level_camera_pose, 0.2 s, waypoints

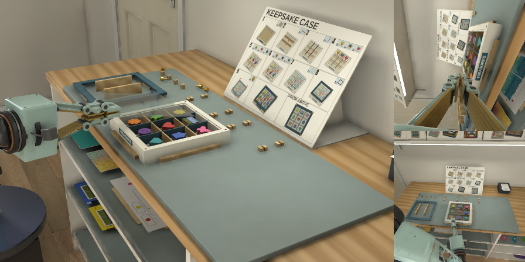R -212 450 1075, 69 12 71, -10 99 -6, 1. Base. Camera 546, 0 43 91, 100 0 0
R447613519569512571490599494001 B500500500

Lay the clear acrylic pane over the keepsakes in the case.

R451613509572511568490599495000
